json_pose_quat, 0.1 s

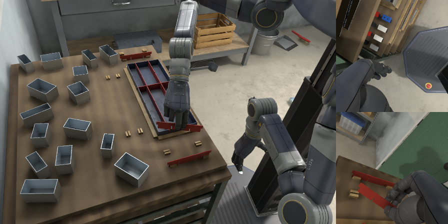R 417 30 968, 5 17 -99, 21 96 17, 0, tips 15 40 124, 23 53 125, 6 52 125, -10 40 59, -21 40 53. L 140 89 820, -60 23 -76, -75 15 64, 96, tips 15 12 123, 21 -106 124, 4 -106 125, -13 -107 122, -28 -104 102. Base. Camera 598 569 1576, -18 -69 -70, -98 19 6
{"right": {"position": [0.417, 0.030, 0.968], "rotation": [0.015, 0.109, 0.990, 0.085], "gripper": 0.000, "thumb": [0.015, 0.040, 0.124], "index": [0.023, 0.053, 0.125], "middle": [0.006, 0.052, 0.125], "ring": [-0.010, 0.040, 0.059], "little": [-0.021, 0.040, 0.053]}, "left": {"position": [0.140, 0.089, 0.820], "rotation": [0.176, 0.582, -0.737, -0.294], "gripper": 0.096, "thumb": [0.015, 0.012, 0.123], "index": [0.021, -0.106, 0.124], "middle": [0.004, -0.106, 0.125], "ring": [-0.013, -0.107, 0.122], "little": [-0.028, -0.104, 0.102]}, "base": [0.000, 0.000, 0.000]}

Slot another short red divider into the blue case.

{"right": {"position": [0.421, 0.003, 0.975], "rotation": [0.021, 0.222, 0.971, 0.080], "thumb": [0.016, 0.051, 0.120], "index": [0.022, 0.048, 0.123], "middle": [0.006, 0.046, 0.122], "ring": [-0.010, 0.040, 0.058], "little": [-0.021, 0.041, 0.051]}, "left": {"rotation": [0.176, 0.582, -0.737, -0.295]}}
